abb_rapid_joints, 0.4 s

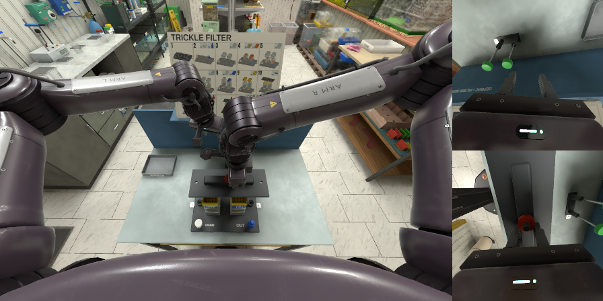R joints 114 18 -111 118 -68 13 99, 368 -30 249, 0 0 -100, 100 0 0, 27. L joints 102 28 -101 97 -70 -8 143, 562 59 277, 36 -11 -93, 27 96 0, 48. Torso joints 871. Base. Head 0 52. Camera 132 1 725, 61 0 -79, 0 -100 0
T_ROB_R: MoveAbsJ [113.7,18.1,-110.9,118.2,-68.1,13.2,98.7], vmax, fine, tool0;
T_ROB_R: g_MoveTo 27.4;
T_ROB_L: MoveAbsJ [101.7,27.7,-100.7,97.3,-70.3,-8.2,143.5], vmax, fine, tool0;
T_ROB_L: g_MoveTo 48.3;
Set_torso [870.9];
Set_base [0.0,0.0,0.0];
Set_head [0.0,52.1];

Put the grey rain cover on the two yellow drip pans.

T_ROB_R: MoveAbsJ [110.7,15.1,-111.6,117.2,-66.9,10.3,100.8], vmax, fine, tool0;
T_ROB_R: g_MoveTo 1.5;
T_ROB_L: MoveAbsJ [101.7,27.6,-100.7,97.2,-70.3,-8.2,143.4], vmax, fine, tool0;
Set_base [0.0,0.1,0.0];
Set_head [-0.1,52.1];
